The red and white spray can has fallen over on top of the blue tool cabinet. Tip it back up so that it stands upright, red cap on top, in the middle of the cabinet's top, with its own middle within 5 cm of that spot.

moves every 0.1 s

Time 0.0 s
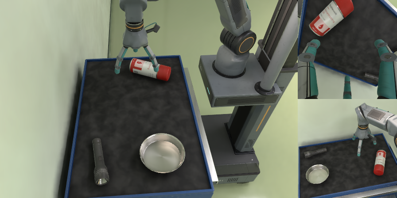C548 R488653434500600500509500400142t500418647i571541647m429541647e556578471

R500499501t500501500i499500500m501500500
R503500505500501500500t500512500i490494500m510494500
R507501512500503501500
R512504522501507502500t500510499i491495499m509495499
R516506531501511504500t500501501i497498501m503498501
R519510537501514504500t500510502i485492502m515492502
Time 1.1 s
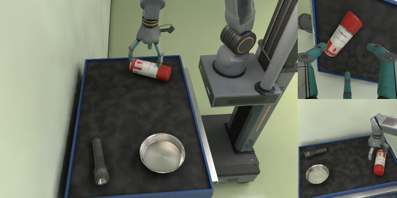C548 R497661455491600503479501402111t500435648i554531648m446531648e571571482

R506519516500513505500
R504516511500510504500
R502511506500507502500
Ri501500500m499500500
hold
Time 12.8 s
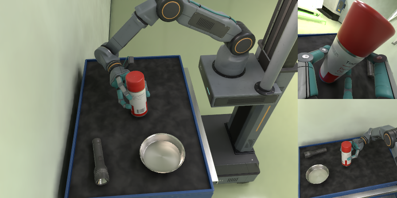C548 R486671405549514414413500450064t500447646i525519645m471520646e516614474

Ri500484497m502484497
hold
hold
hold
R502499501501500501500
R502501501502500503500
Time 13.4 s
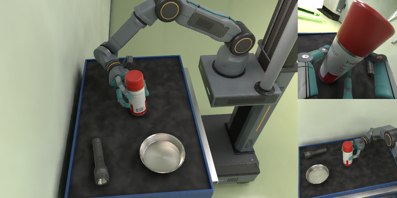C548 R485672406550514414413500450064t500446646i525518645m471519646e515615474

R502503500504500504500
R501504500504500505500
R501504501504500504500
R501504501
R501505501
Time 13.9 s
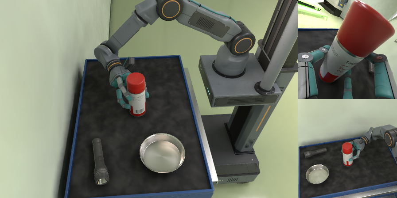C548 R486674406549521415414497450064t500446646i525518645m471519646e516614474

R501506501
R501506501
R501498501
hold
hold
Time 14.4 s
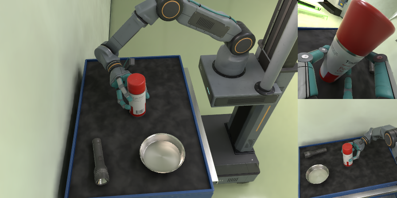C548 R486675406548522415413498450064t500446646i527517645m472519645e516614474

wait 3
Rt500514499i497493499m502492499
Rt500503500i500498500m500498500
R501498501500500501500t500498500i502501500m499501500
Rt500497500i504501500m497501500
Rt500494500i509504500m492504500
Rt500485500i529514501m472513500
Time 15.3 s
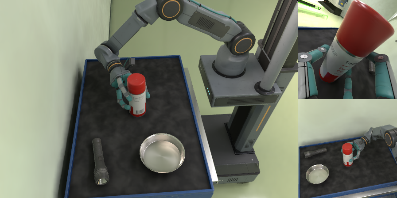C548 R486675406548522415414497450072t500442646i530520645m469521646e517613474

Rm474512500
Rt500495500i518509500m483508500
Rt500504500i506502499m495502499
Rt500507500i501500500m500499500
R499499502t500498500i506503500m494503500
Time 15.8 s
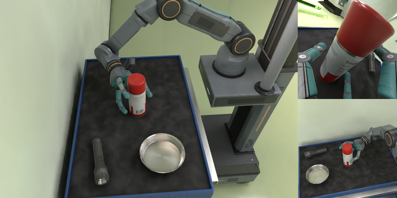C548 R486675406548522415414497450112t500434646i555532646m445532646e517613474

R496497509t500495500i507504500m493503500
R492494517m494503500
R487489528
R484484535
R481476542
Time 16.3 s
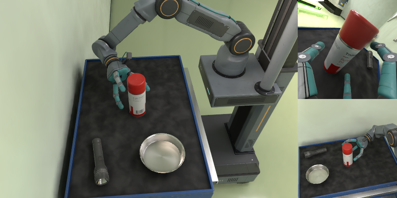C548 R482672414548522415413497450126t500429646i561536646m439535646e515614479

R482470544
R485464543
R489463538
R494466529
R497473520
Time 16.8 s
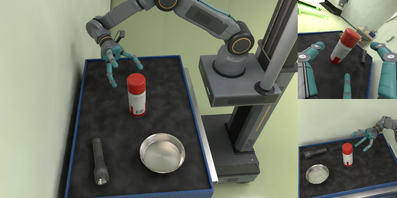C548 R475660429548523415413497450126t500429646i561536646m439535646e516611488

R500483511
hold
R501497502
hold
hold
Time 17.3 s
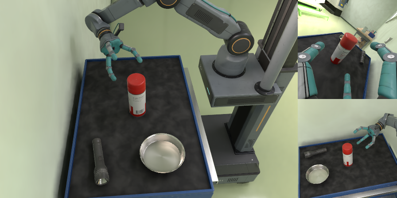C548 R475655433548522415414497450126t500429646i561536646m439535646e517610490

hold
hold
hold
hold
hold
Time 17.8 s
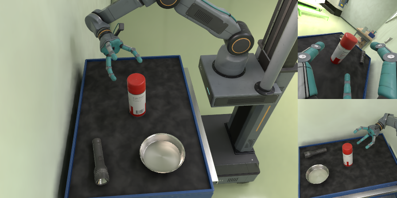C548 R475655433548522415414497450126t500429646i561536646m439535646e517610490

done
